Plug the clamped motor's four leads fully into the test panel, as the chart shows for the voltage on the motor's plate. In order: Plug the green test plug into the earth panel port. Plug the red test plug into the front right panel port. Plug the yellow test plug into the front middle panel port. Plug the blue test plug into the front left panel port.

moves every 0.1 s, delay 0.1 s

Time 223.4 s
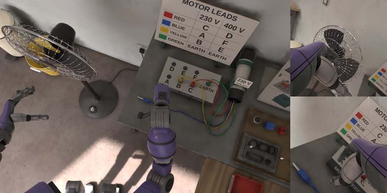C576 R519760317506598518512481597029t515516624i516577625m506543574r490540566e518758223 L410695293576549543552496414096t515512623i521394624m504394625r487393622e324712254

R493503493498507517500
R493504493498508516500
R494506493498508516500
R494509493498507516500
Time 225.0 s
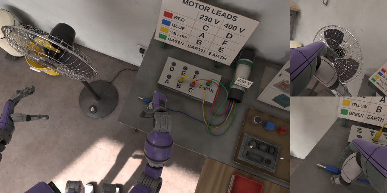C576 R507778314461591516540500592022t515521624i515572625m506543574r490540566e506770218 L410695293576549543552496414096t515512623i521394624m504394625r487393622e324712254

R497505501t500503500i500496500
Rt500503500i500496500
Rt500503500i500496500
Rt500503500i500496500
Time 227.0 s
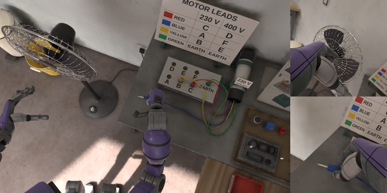C576 R508767315482597516528490595004t515531624i517557626m506544569r490541561e510765221 L410695293576549543552496414096t515512623i521394624m504394625r487393622e324712254

R500481503502492484500
R501482503502492484500m500500497r500501497
R502483504501492484500
R502484505501492484500t502510498m500500497r500501498
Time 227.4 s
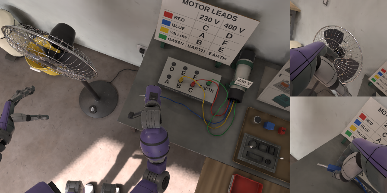C576 R509759316504598517513482598004t515531624i517557626m506544566r490541558e514760224 L410695293576549543552496414096t515512623i521394624m504394625r487393622e324712254

R502485506502492484500
R504486506502492484500
R504487507502492484500t501510497m500501499r500501499
R505489508502492485500
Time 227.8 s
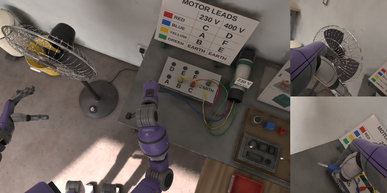C576 R511752319526594521496479598004t516531625i517557626m506544563r490542556e517755227 L410695293576549543552496414096t515512623i521394624m504394625r487393622e324712254

R506490509502492485500
R508491510503492484500
R508494510503492484500
R508495511502492484500
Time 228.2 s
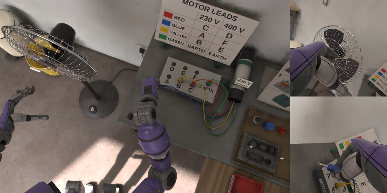C576 R515748324545585528479479596004t516532624i517557626m506545563r490543555e520751228 L410695293576549543552496414096t515512623i521394624m504394625r487393622e324712254

R509497512502492484500
R510499513502492484500
R510500512502493484500t502512497i501489496
R511501513502492484500t502510497i501491496
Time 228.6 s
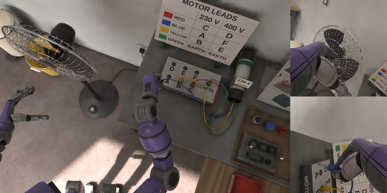C576 R519746329560571536463484592004t516532624i517557626m506545563r490543555e522749228 L410695293576549543552496414096t515512623i521394624m504394625r487393622e324712254

R511502513502492484500
R512503514503492484500t500510497i501490497
R512504514503492484500i501490497
R513508514502492485500t499509498
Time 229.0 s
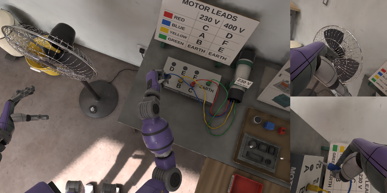C576 R525747336571554546450492586004t517532624i516557626m506545563r490543555e524747227 L410695293576549543552496414096t515512623i521394624m504394625r487393622e324712254

R513511514502493486500
R510514511501496491500
R505516506
R502512503t500509497
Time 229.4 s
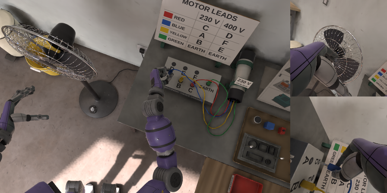C576 R530751341575541552442500582004t517532625i516557626m506545563r490543555e524746227 L410695293576549543552496414096t515512623i521394624m504394625r487393622e324712254

hold
R500500500
hold
R500500500
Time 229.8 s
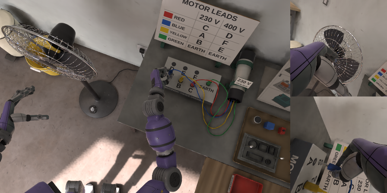C576 R530753342575541553442500582004t517532624i516557626m506545563r490543555e524747226 L410695293576549543552496414096t515512623i521394624m504394625r487393622e324712254

R501502499
R502505498
R502506498
R501506499500500499500
R499507500
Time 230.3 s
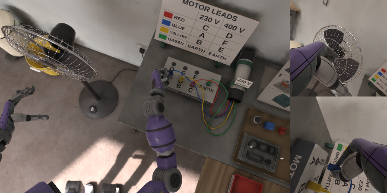C576 R531755341575541553442500582004t517532624i516557626m506545563r490543555e524748226 L410695293576549543552496414096t515512623i521394624m504394625r487393622e324712254

R498508501
R499505501
R499502500
hold
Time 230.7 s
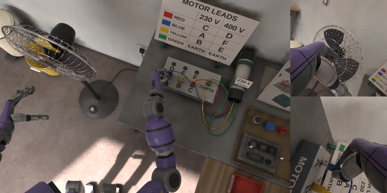C576 R531758341575540553442501582004t517532624i516557626m506545563r490543555e523749225 L410695293576549543552496414096t515512623i521394624m504394625r487393622e324712254

hold
R500501501
R499504501t499512497i502487495
R499506500t500513496i503486494
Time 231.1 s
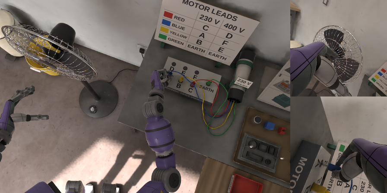C576 R531758341575540553442500582004t517532624i516557626m506545563r490543555e523749225 L410695293576549543552496414096t515512623i521394624m504394625r487393622e324712254

R500508500
R501510500t502517494i503483493
R501513499t502520493i503480492
R500513499t503523492i504478490
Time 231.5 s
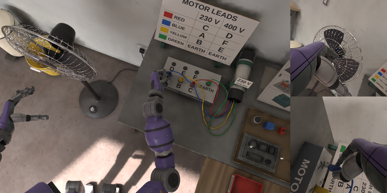C576 R530761341575540553442500582004t515532624i517556625m506545563r490543555e522751225 L410695293576549543552496414096t515512623i521394624m504394625r487393622e324712254

R500515500t504525491i505474488
R501515500t507527489i506472486
R501515500t509529488i506471485
R501513500
